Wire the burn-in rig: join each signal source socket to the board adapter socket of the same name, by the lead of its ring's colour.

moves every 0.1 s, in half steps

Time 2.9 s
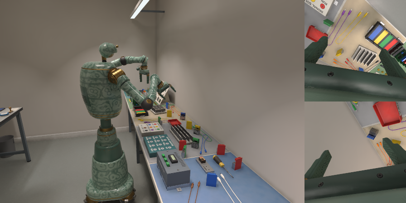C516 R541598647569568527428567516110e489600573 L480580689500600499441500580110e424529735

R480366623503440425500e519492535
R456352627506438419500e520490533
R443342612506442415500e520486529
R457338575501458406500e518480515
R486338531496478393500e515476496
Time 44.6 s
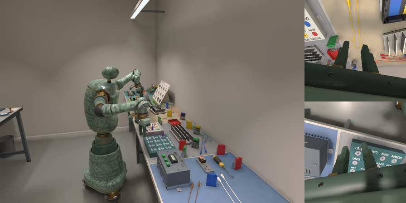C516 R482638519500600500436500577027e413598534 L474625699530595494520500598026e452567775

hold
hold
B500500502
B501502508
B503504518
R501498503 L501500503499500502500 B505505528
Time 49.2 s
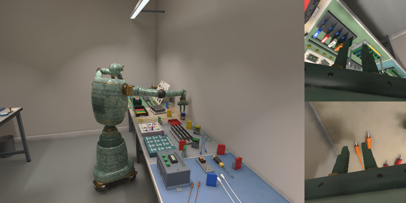C516 R583673727499600500401500485022e522609689 L409625808521595523426500568026e333568827

R495566522
R499546506501500498500
R500524500
R498506499501500498478
hold
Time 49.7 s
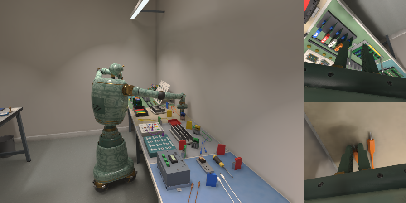C516 R583681729500600500401501485011e521614693 L409625808521595522426500568026e333568827

hold
hold
R500492500
R496456509
R487418523e508460488
R476400544
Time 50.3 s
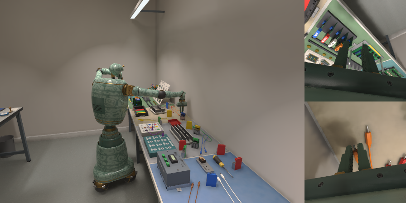C516 R582673731501600500401501485011e522609691 L409625808521595522426500568026e333568827

R467402564
R463410578502506495500
R463414582508516486500
R464414585516526474500
R465414587524534467500
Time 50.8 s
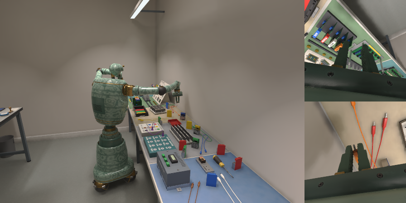C516 R573648751512599506401513497011e522601691 L409625808521595522426500568026e333568827

R466414590532540464500
R469414589539544463500
R469410587546544461500
R471404584551544459500
R472396577557540462500e499480517
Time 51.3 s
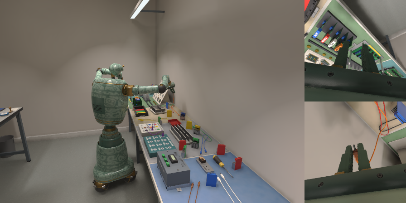C516 R564623775552581526419538545011e522596691 L409625808521595522426500568026e333568827

R474388572559538465500
R480380559563534467500
R486374546564528470500
R493368525561522473500
R500364511557516475500e498480505
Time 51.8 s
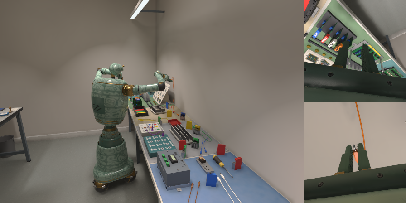C516 R560591789581541542447520583011e522591698 L409625808521595522426500568026e333568827

R503372503549512478500e497478507
R502382501541508483500e497482507
R501408498525504489500e496480509
R501434498
R501444498
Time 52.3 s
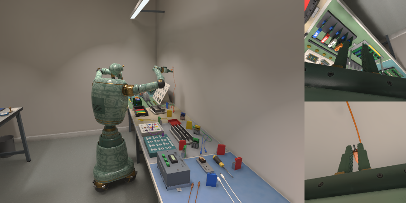C516 R560563789588517545454500589011e520585700 L409625808521595522426500568026e333568827

R501448498
R500446500
R498446499
R498444499
R498440499
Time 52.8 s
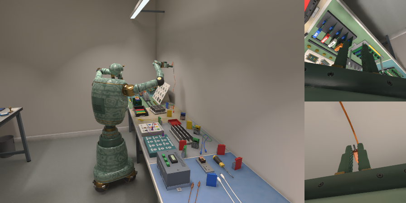C516 R560548789587517545454500589011e518579705 L409625808521595522426500568026e333568827

R498420499e481456527
R498396499e473444532
R498384499e463434538
R498390499501502498500e458438540
R499430497e471460526
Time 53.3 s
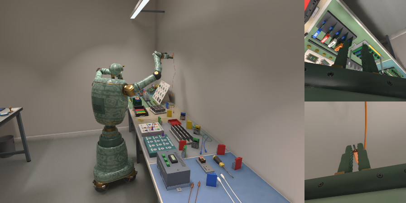C516 R560523789587518545454500589011e510564714 L409625808521595523426500568026e333568827

R498476499501500498500e490486507
R501498498
hold
hold
hold
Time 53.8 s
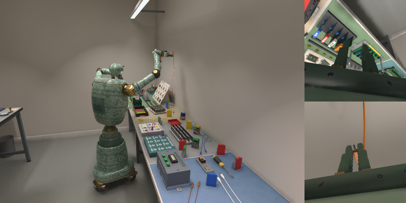C516 R560520789588517545454500589011e509563715 L409625808521595522426500568026e333568827

hold
hold
hold
hold
hold
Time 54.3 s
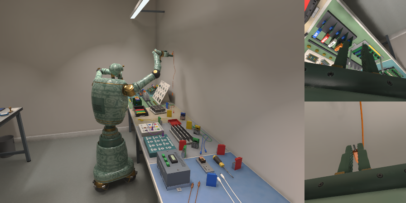C516 R560520789588517545454500589011e509563715 L409625808521595522426500568026e333568827

hold
hold
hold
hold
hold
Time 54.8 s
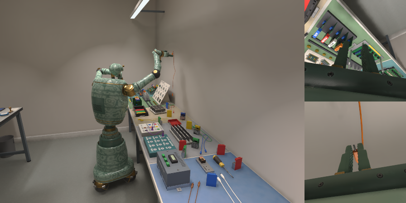C516 R560520789588517545454500589011e509563715 L409625808521595522426500568026e333568827

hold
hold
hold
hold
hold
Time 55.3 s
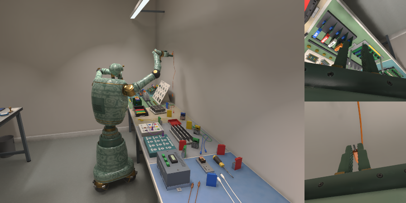C516 R560520789588517545454500589011e509563715 L409625808521595522426500568026e333568827

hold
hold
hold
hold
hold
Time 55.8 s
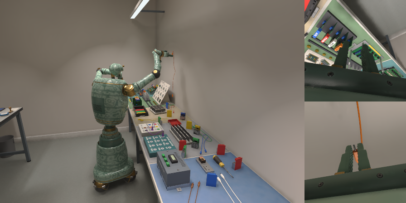C516 R560520789588517545454500589011e509563715 L409625808521595522426500568026e333568827

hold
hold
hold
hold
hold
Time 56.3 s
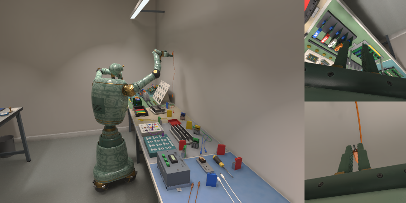C516 R560520789588517545454500589011e509563715 L409625808521595522426500568026e333568827

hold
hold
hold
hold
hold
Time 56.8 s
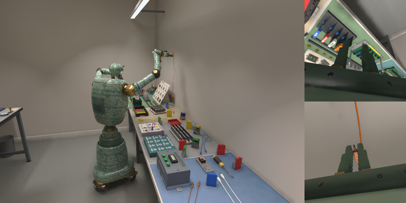C516 R560520789588517545454500589011e509563715 L409625808521595522426500568026e333568827

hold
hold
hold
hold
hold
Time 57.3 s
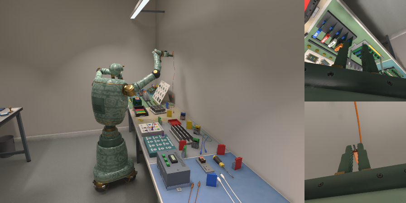C516 R560520789588517545454500589011e509563715 L409625808521595522426500568026e333568827

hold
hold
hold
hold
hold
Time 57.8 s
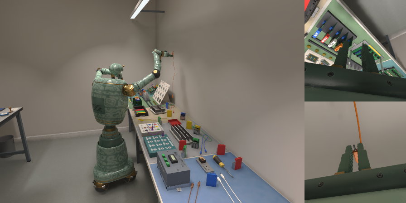C516 R560520789588517545454500589011e509563715 L409625808521595522426500568026e333568827

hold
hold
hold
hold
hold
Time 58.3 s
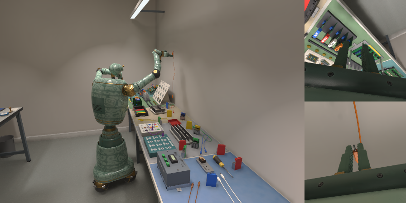C516 R560520789588517545454500589011e509563715 L409625808521595522426500568026e333568827

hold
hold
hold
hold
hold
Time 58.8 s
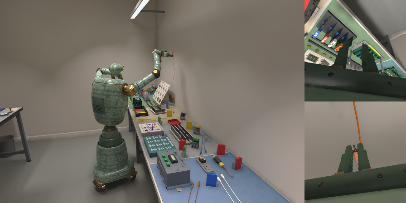C516 R560520789588517545454500589011e509563715 L409625808521595522426500568026e333568827

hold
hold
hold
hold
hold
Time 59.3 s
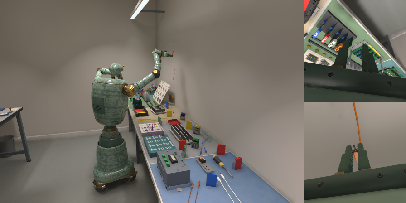C516 R560520789588517545454500589011e509563715 L409625808521595522426500568026e333568827

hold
R491498500500498500500 L537502497501516498540
R482496501500494500500 L574502496502534495540
R475498502500490500500 L599504494502550490532
R463496503499488502500 L610504495504560486500
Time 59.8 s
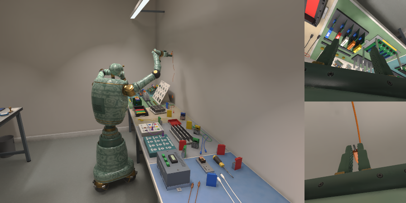C516 R557519790586517549451500587011e509563714 L423626807529594518444502583070e342572830

R452494505499484502500 L613504494507562485500
R443492505499482502500 L605502495509558484500
R436492506499478502500 L586502495508544486500
R424490507497474501500 L561502497505528489500
R412488511497470501500 L532500497503514493500
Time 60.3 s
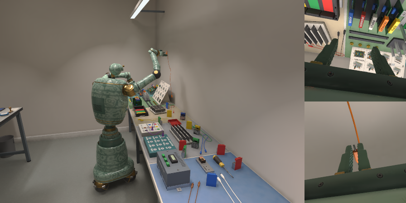C516 R540518792575519564435501576011e510563712 L448627807545589506485500599070e357585832

R401488510499468502500e497488488
R392488511499464502500
R384486509499460502500
R381486510499460502500
R381486512500460500500
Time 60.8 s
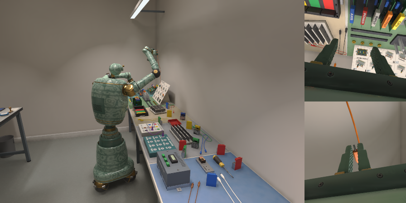C516 R511514795549520585414500550011e509560710 L449627806546588506487500599070e357586832

R388486511502462501500
R397486509502466501500
R407488506502468501500
R416490506502472501500
R428490505500476500500
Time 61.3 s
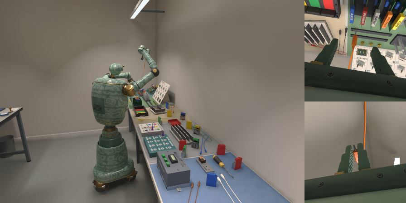C516 R484511797521519596402500522011e506558714 L449627806546588506487500599070e357586832

R437492504501478498500
R448492503503482499500
R457494503502486501500
R467496500502490501500
R477496498502492501500
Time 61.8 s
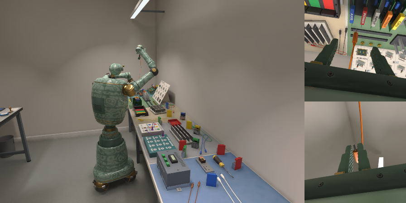C516 R471510798506518598400500507011e504556717 L449627806546588506487500599070e357586832

R487498499
hold
hold
hold
hold
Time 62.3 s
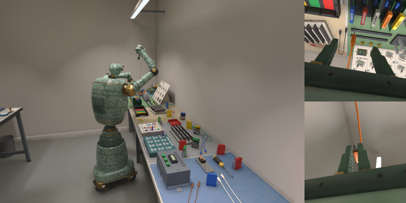C516 R469510798504517598400500505011e504556717 L449627806546588506487500599070e357586832

hold
hold
hold
hold
hold
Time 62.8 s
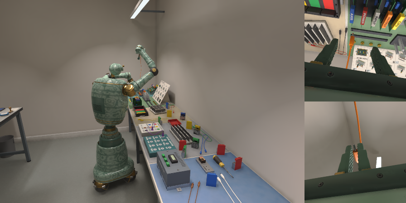C516 R469510798505517598400500505011e504556717 L449627806546588506487500599070e357586832

hold
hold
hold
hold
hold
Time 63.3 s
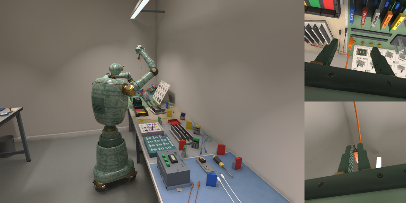C516 R469510798505517598400500505011e504556717 L449627806546588506487500599070e357586832

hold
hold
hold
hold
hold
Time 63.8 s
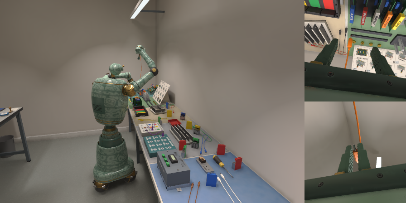C516 R469510798505517598400500505011e504556717 L449627806546588506487500599070e357586832

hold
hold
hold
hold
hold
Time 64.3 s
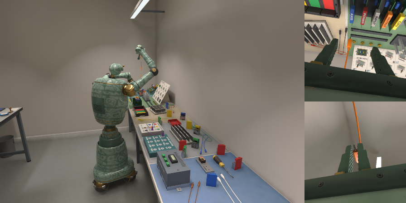C516 R469510798505517598400500505011e504556717 L449627806546588506487500599070e357586832

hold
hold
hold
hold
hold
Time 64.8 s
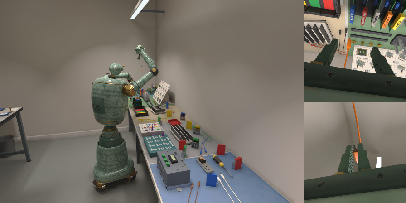C516 R469510798505517598400500505011e504556717 L449627806546588506487500599070e357586832

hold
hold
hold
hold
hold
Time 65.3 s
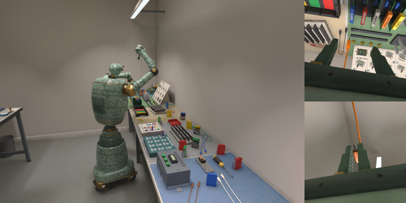C516 R469510798505517598400500505011e504556717 L449627806546588506487500599070e357586832

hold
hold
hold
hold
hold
L514518493498500499480
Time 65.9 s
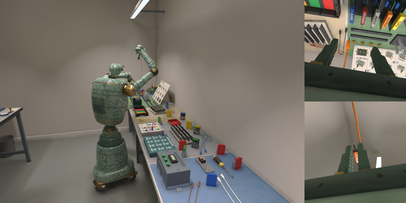C516 R469510798505517598400500505011e504556717 L449627806546588506487500599070e357586832

L530538487496502498500
L533542486
L525532489498502499500
L512518492
hold
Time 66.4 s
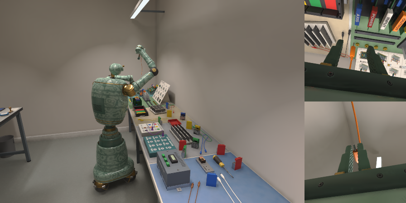C516 R470510798505517598400500505011e504556717 L456635804547588504489502599050e364592831

hold
hold
hold
hold
L520506500501500498484
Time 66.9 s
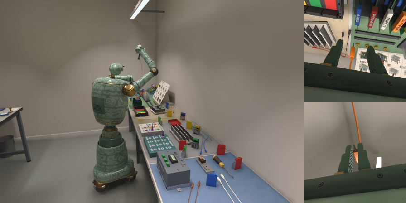C516 R469510798505517598400500505011e504556717 L456635804547588504489502599050e364592831

L540514503
L545512503
L534504502
L517500501499500497500
hold
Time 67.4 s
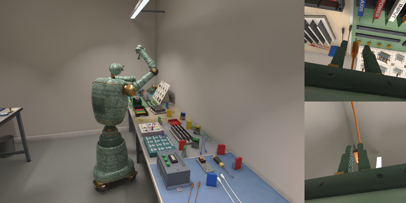C516 R470510798505517598400500505011e504556717 L465638805548588503489502599034e371594829

hold
hold
L498498499500500500466
L498498499
hold
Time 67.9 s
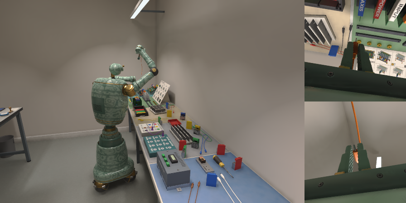C516 R469510798505517598400500505011e504556717 L465638805548587503489503599010e370594829

hold
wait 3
R525526507498496499500 L489492506499492502500
R554554518496492500500 L476484515498484504500
R583572526493486501500 L462476525498476505500
R593578531493482501500 L451468531497470507500
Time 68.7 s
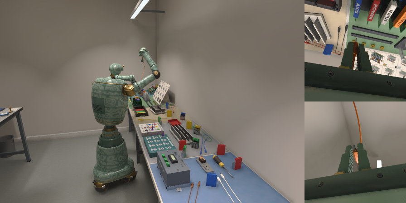C516 R480520801499520598400500499011e510567716 L460635808546588507478503597010e367590830

R587580535493480501500 L444464532498466510500
R577582535491482500500 L444464532499464508500
R560586533491482500500 L443464534498464505500
R545588531491482500500 L443466534498466505500
R532588532493480501500 L443464534499464506500
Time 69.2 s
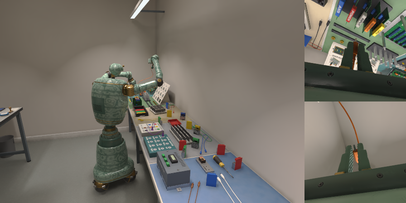C516 R499543811481528594402499481011e517586717 L445625817537591519448504585010e356578830

R519586531492480503500 L443464534499464506500
R507586527490482502500 L443464534500464504500
R497586527491482500500 L443464534501464503500
R486586527493480501500 L443464534503464503500
R480584524493480501500 L446464533504466502500
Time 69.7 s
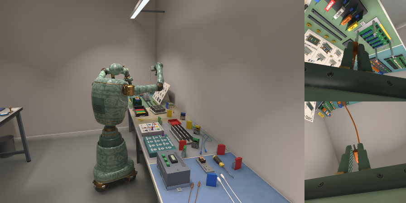C516 R501567819464534587407495463011e517599720 L430616826525592530422501563010e346568828

R472582523493480501500 L446462533504466502500
R463580523493480501500 L444464532504464500500
R455580521493480501500 L443464534504464500500
R449582521493480501500 L443464534504466500500
R443582520493482501500 L444462532507466499500
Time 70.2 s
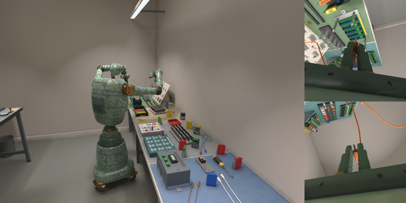C516 R491590826448539576416491447011e514611726 L414606835514591539406499535010e335560823

R439578519493482501500 L447464531508466497500e467484485
R442562516493484501500 L456470524505472498500
R457544512495488502500 L468480518504480500500
R478522505 L483488508
hold
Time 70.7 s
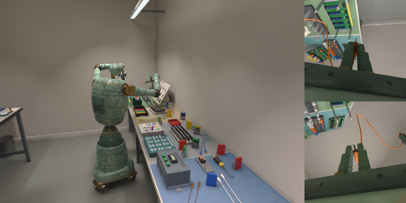C516 R478605830439542567423487438011e510618730 L404600841506589546401500513010e329556820

R499498497
L500500500
hold
hold
hold
